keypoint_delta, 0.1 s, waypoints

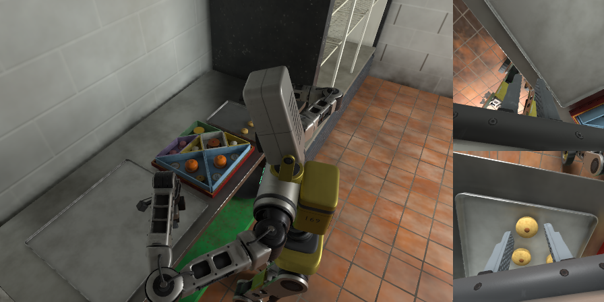R 166 990 1190, 0 100 0, -19 0 -98, 47. L -188 900 573, 0 100 0, -14 0 99, 22. Base. Camera 1031, -1 70 71, 100 1 0

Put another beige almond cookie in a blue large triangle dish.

R501501502500500495500501504 L501500499 B500500500
